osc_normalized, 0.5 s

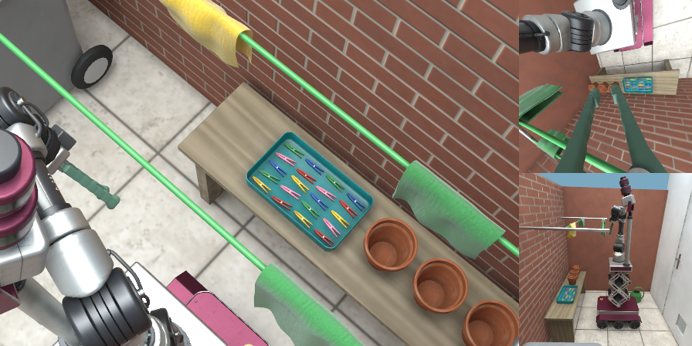R 175 196 1370, 18 -47 -87, 7 88 -46, 22. Camera 24 -278 2602, 28 23 -93, 67 -75 2

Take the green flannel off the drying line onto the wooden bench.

[-0.004, -0.002, -0.284, 0.000, 0.000, 0.000, 0.53]
